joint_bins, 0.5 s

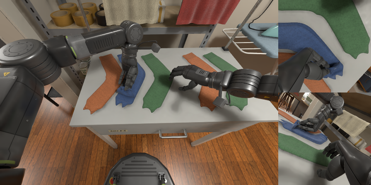R joints 133 69 -141 125 -117 3 -154, 474 -173 864, 29 35 -89, 58 68 45, 47, tips 15 16 125, 21 78 125, 4 78 125, -12 78 122, -28 80 110. L joints 101 13 -92 72 103 -104 38, 455 52 856, -77 31 -56, -52 21 83, 0, tips 16 -40 125, 22 -52 126, 5 -50 125, -13 -47 122, -28 -49 109. Torso joints 181. Base. Head 0 46. Camera 155 -2 1251, 57 0 -82, 0 -100 0

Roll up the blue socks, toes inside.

130 128 127 128 129 128 128 126 128 128 128 128 128 128 128 128 128 128 128 128 128 128 128 136 153 131 180 114 155 151 0 128 128 128 128 128 128 128 128 128 128 128 128 128 128 128 127 128 128 128 128 128
